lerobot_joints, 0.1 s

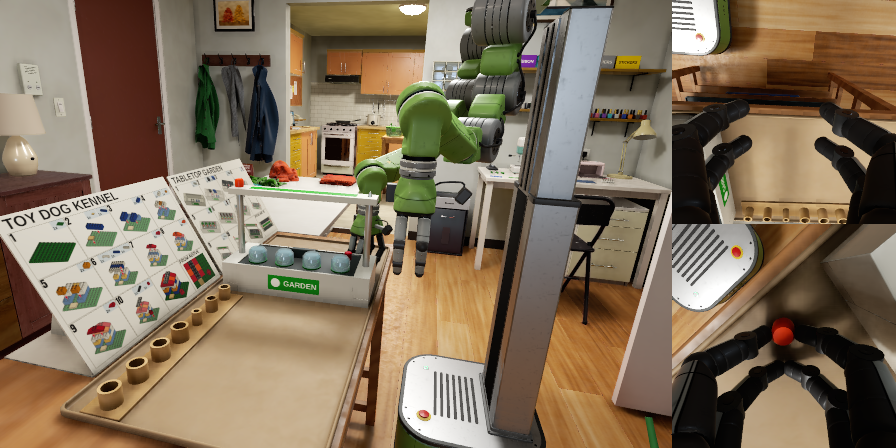R joints -54 21 13 42 153 91 154, 359 189 25, 0 0 -100, 60 80 0, 17, tips 18 -17 146, 18 17 146, -18 6 146, -18 -6 147. L joints 69 -18 59 67 52 -137 -105, 223 559 197, 0 0 -100, -4 100 0, 60, tips 18 38 146, 18 -38 146, -18 -38 146, -18 38 146. Torso joints 832. Base. Camera 200 1218 453, 23 -93 -29, -97 -25 3
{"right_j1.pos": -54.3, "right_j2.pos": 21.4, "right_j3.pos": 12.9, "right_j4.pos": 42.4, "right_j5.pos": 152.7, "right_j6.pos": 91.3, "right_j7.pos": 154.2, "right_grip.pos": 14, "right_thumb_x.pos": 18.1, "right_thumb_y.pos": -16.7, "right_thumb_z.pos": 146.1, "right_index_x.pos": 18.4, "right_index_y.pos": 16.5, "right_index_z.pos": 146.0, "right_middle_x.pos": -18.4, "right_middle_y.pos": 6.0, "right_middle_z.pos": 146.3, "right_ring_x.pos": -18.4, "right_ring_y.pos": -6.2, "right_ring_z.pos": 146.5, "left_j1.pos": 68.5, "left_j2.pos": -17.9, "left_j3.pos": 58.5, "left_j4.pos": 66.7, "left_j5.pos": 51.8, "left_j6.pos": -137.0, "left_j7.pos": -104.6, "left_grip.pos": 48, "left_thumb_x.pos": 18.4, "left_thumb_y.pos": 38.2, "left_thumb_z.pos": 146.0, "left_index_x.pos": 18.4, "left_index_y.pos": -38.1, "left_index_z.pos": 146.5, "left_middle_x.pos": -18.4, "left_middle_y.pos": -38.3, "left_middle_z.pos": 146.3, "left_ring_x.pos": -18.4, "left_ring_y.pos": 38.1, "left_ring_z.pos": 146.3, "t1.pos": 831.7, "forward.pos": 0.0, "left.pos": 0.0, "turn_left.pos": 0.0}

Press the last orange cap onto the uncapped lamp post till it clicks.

{"right_j1.pos": -54.3, "right_j2.pos": 21.4, "right_j3.pos": 12.9, "right_j4.pos": 42.4, "right_j5.pos": 152.7, "right_j6.pos": 91.3, "right_j7.pos": 154.2, "right_grip.pos": 0, "right_thumb_x.pos": 18.1, "right_thumb_y.pos": 17.2, "right_thumb_z.pos": 125.1, "right_index_x.pos": 18.4, "right_index_y.pos": -29.4, "right_index_z.pos": 113.0, "right_middle_x.pos": -18.4, "right_middle_y.pos": -37.0, "right_middle_z.pos": 109.3, "right_ring_x.pos": -18.4, "right_ring_y.pos": 37.8, "right_ring_z.pos": 108.5, "left_j1.pos": 68.5, "left_j2.pos": -17.9, "left_j3.pos": 58.5, "left_j4.pos": 66.6, "left_j5.pos": 51.8, "left_j6.pos": -137.0, "left_j7.pos": -104.6, "left_grip.pos": 48, "left_thumb_x.pos": 18.4, "left_thumb_y.pos": 38.1, "left_thumb_z.pos": 146.0, "left_index_x.pos": 18.4, "left_index_y.pos": -37.9, "left_index_z.pos": 146.4, "left_middle_x.pos": -18.4, "left_middle_y.pos": -38.9, "left_middle_z.pos": 146.4, "left_ring_x.pos": -18.4, "left_ring_y.pos": 38.9, "left_ring_z.pos": 146.3, "t1.pos": 831.7, "forward.pos": -0.1, "left.pos": -0.1, "turn_left.pos": 0.0}
